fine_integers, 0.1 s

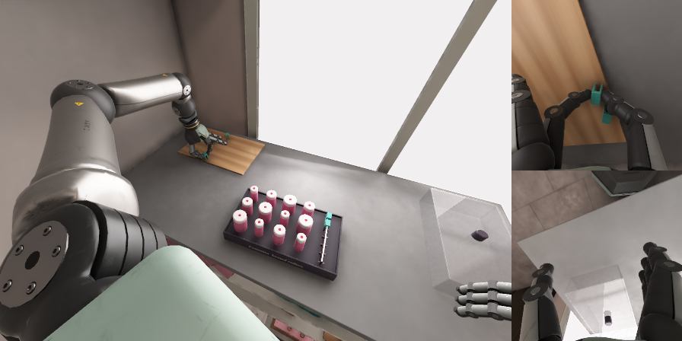R 453 -252 149, 0 0 -100, 0 100 0, 126, tips 0 -75 145, 23 74 147, 0 74 147, -23 74 147. L 492 664 38, 15 -3 -99, -97 17 -15, 11, tips 0 15 145, 23 -100 132, 0 -14 147, -23 -103 129. Base. Head 40 44. Camera 117 55 589, 55 47 -69, 65 -76 0
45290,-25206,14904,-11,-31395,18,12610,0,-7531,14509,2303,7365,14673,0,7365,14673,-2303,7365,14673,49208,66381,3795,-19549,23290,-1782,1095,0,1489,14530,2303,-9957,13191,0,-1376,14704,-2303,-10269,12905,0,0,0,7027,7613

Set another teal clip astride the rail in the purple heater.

45290,-25205,14902,-11,-31404,4,12610,0,-7528,14510,2303,7360,14675,0,7360,14675,-2303,7360,14675,49199,66393,3793,-19547,23287,-1780,0,0,789,14230,2303,-10057,13091,0,-176,14204,-2303,-9869,13205,-4,-1,0,7022,7614
